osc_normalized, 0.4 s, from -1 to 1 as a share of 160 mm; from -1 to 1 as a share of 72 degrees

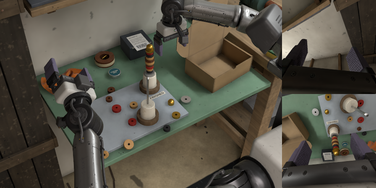R 621 25 1113, 0 0 -100, 0 100 0, 94. L 473 466 1304, 97 -18 16, 5 78 62, 94. Base. Camera -318 708 1989, 62 -37 -69, -52 -85 -1

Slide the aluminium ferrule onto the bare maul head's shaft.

[0.000, 0.000, 0.000, 0.000, 0.000, 0.000, -1.00, -0.019, -0.128, -0.190, 0.389, -0.163, -0.082, -1.00, 0.000, 0.000, 0.000]
